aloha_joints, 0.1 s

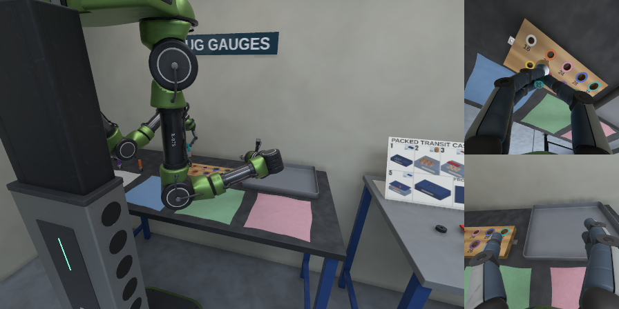R joints 57 -9 116 78 -107 27, 457 -400 180, 93 7 -37, 8 -100 0, 126, tips 0 -75 146, 12 74 147, -12 74 147. L joints -17 22 99 26 -90 143, 582 19 161, -1 1 -100, 49 -87 -1, 2, tips 0 11 145, 12 -5 146, -12 -11 147. Torso joints 696. Base. Camera -465 -545 577, 89 26 -38, 28 -96 1
[-0.292, 0.380, 1.728, 0.460, -1.572, 2.505, 0.02, 0.000, 0.011, 0.145, 0.012, -0.005, 0.146, -0.012, -0.011, 0.147, 0.993, -0.160, 2.020, 1.354, -1.868, 0.469, 1.00, 0.000, -0.075, 0.146, 0.012, 0.074, 0.147, -0.012, 0.074, 0.147, 0.696, 0.000, 0.000, 0.000]

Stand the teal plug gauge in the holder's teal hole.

[-0.392, 0.445, 1.618, 0.459, -1.517, 2.489, 0.00, 0.000, 0.003, 0.141, 0.012, -0.002, 0.145, -0.012, 0.000, 0.142, 0.993, -0.160, 2.020, 1.355, -1.869, 0.468, 1.00, 0.000, -0.075, 0.146, 0.012, 0.074, 0.147, -0.012, 0.074, 0.147, 0.696, 0.000, 0.000, 0.000]
